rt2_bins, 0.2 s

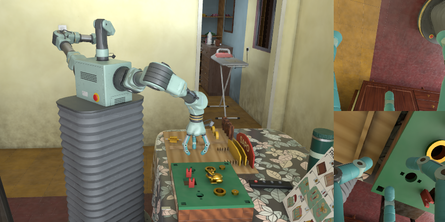R 132 -538 143, 3 1 -100, -72 -69 -3, 58, tips 0 -37 147, 32 18 146, -32 18 147. L 361 502 338, 0 0 -100, 0 -100 0, 142, tips 0 82 147, 71 -41 147, -71 -41 147. Base. Camera -886 -1298 737, 70 65 -30, 68 -73 1

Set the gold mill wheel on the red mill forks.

0 167 152 121 128 129 125 151 128 128 128 128 128 128 128 128 128 128 128 128 128 128 128 0 128 128 128 128 128 128 128 128 128 128 128 128
